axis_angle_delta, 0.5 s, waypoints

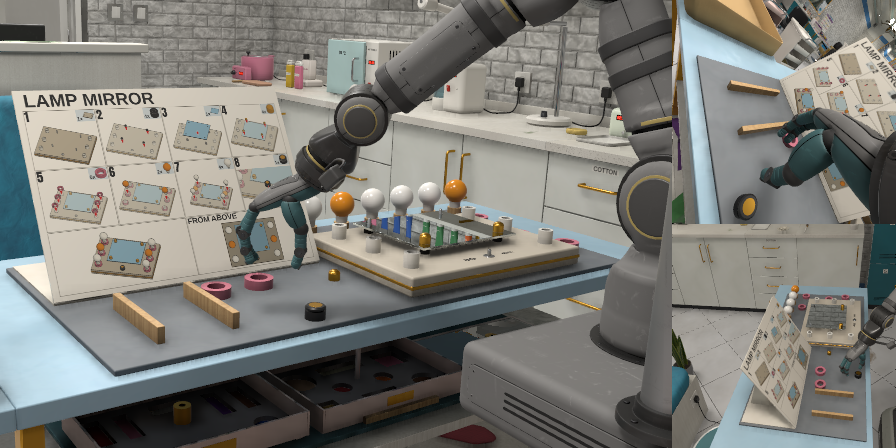R 444 266 931, 0 0 -100, 80 60 0, 48, tips 13 9 104, 20 69 106, 6 70 105. Base. Camera -449 786 1234, 80 -55 -24, -56 -83 4

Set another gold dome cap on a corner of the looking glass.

position: 0.1 -0.1 0.0; gripper: 4.8; thumb: 0.0 -0.1 0.0; index: 0.0 0.0 0.0; middle: 0.0 0.0 0.0
base: 7.1 -11.6 0.0
